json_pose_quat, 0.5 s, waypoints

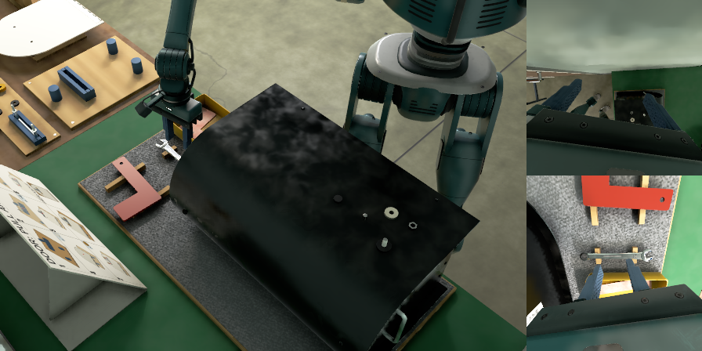R 272 -545 107, 8 -3 -100, -35 -93 0, 42. L 559 162 600, 13 31 -94, 66 -74 -15, 110. Base. Camera 1154 -137 1106, -63 -15 -77, -23 97 0
{"right": {"position": [0.272, -0.545, 0.107], "rotation": [0.010, 0.983, -0.180, 0.042], "gripper": 0.042}, "left": {"position": [0.559, 0.162, 0.600], "rotation": [0.126, -0.925, -0.341, -0.114], "gripper": 0.110}, "base": [0.000, 0.000, 0.000]}

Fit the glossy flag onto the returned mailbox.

{"right": {"position": [0.323, -0.580, 0.103], "rotation": [0.008, 0.737, -0.676, 0.014]}, "left": {"position": [0.559, 0.162, 0.599]}, "base": [0.001, 0.000, 0.000]}
